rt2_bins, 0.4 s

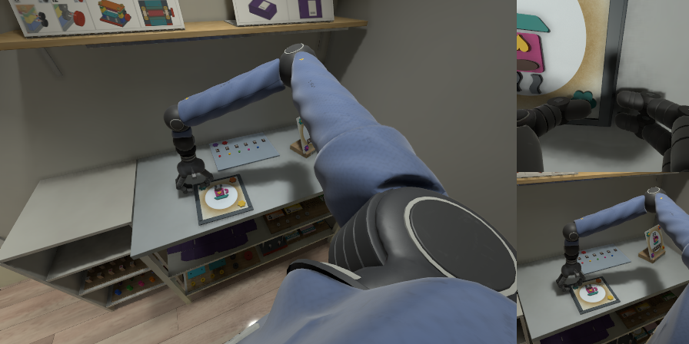R 763 -241 818, 0 4 -100, 35 94 4, 29, tips 0 -26 158, 15 26 160, -15 26 160. Camera 118 -61 1497, 54 -48 -69, -66 -75 0

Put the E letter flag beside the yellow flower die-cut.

0 137 101 157 128 128 128 210 128 130 126 128 127 128 128 127 127
